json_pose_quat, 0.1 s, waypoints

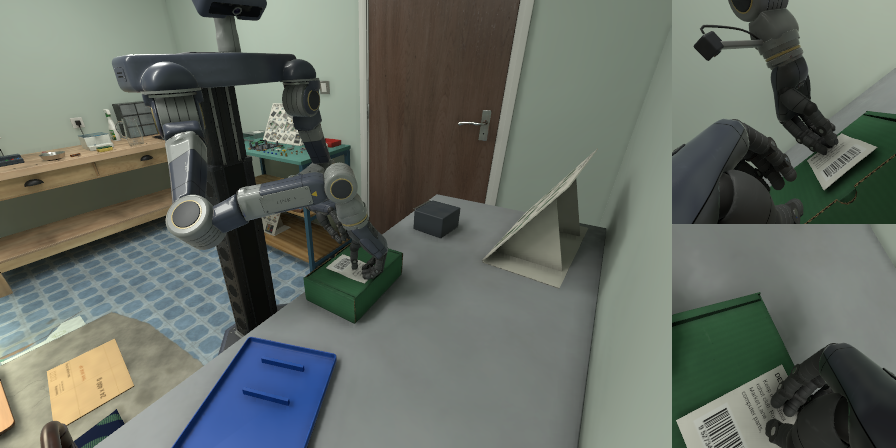R 506 -60 868, -33 -11 -94, 75 57 -33, 10, tips 15 34 125, 21 59 126, 4 59 125, -13 60 122, -27 62 109. L 400 1 889, 63 -10 -77, -76 12 -64, 16, tips 15 -31 124, 21 -62 125, 5 -62 125, -12 -63 122, -27 -65 109. Base. Camera 884 -583 1305, -58 68 -44, 77 63 -5
{"right": {"position": [0.506, -0.060, 0.868], "rotation": [0.126, -0.449, -0.876, 0.126], "gripper": 0.010, "thumb": [0.015, 0.034, 0.125], "index": [0.021, 0.059, 0.126], "middle": [0.004, 0.059, 0.125], "ring": [-0.013, 0.060, 0.122], "little": [-0.027, 0.062, 0.109]}, "left": {"position": [0.400, 0.001, 0.889], "rotation": [0.221, -0.612, 0.715, -0.257], "gripper": 0.016, "thumb": [0.015, -0.031, 0.124], "index": [0.021, -0.062, 0.125], "middle": [0.005, -0.062, 0.125], "ring": [-0.012, -0.063, 0.122], "little": [-0.027, -0.065, 0.109]}, "base": [0.000, 0.000, 0.000]}

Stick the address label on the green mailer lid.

{"right": {"position": [0.505, -0.061, 0.861], "rotation": [0.130, -0.451, -0.874, 0.127], "gripper": 0.018, "index": [0.021, 0.064, 0.126], "middle": [0.003, 0.070, 0.130], "ring": [-0.013, 0.061, 0.122]}, "left": {"position": [0.427, 0.033, 0.882], "rotation": [0.171, -0.619, 0.739, -0.204], "gripper": 0.017, "ring": [-0.012, -0.062, 0.121]}}
